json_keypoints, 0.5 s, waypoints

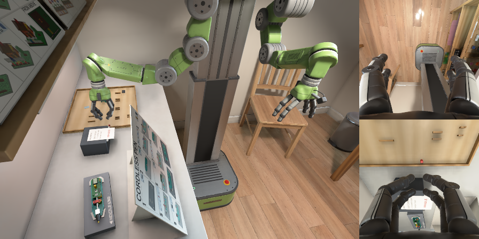R 53 -625 105, 15 0 -99, -1 100 -1, 16, tips 19 -16 147, 18 16 147, -18 16 147, -18 -16 147. L 347 172 239, 0 0 -100, 0 -100 0, 126, tips 18 74 147, 18 -74 147, -18 -74 147, -18 74 147. Base. Camera 891 -468 734, -75 20 -63, 22 97 5
{"right": {"points": [35.4, -624.3, 223.9, 53.0, -642.8, 105.3, 52.6, -606.6, 105.1], "thumb": [18.6, -16.2, 146.9], "index": [18.4, 16.0, 146.8], "middle": [-18.4, 15.7, 146.9], "ring": [-18.4, -15.6, 146.8]}, "left": {"points": [347.1, 172.1, 359.2, 347.0, 99.2, 239.1, 347.1, 245.3, 239.2], "thumb": [18.4, 74.0, 146.6], "index": [18.4, -74.1, 146.5], "middle": [-18.4, -74.1, 146.5], "ring": [-18.4, 74.1, 146.5]}, "base": [0.0, 0.0, 0.000]}

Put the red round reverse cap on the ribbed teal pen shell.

{"right": {"points": [19.6, -619.3, 172.1, 36.1, -637.3, 53.2, 36.2, -601.0, 53.3], "thumb": [18.6, -16.3, 146.9], "index": [18.4, 15.5, 146.8], "middle": [-18.4, 15.6, 147.2], "ring": [-18.4, -15.5, 147.1]}, "left": {"points": [348.0, 171.8, 359.0, 347.8, 98.8, 239.0, 347.8, 244.9, 239.0]}, "base": [-0.2, 0.0, 0.000]}
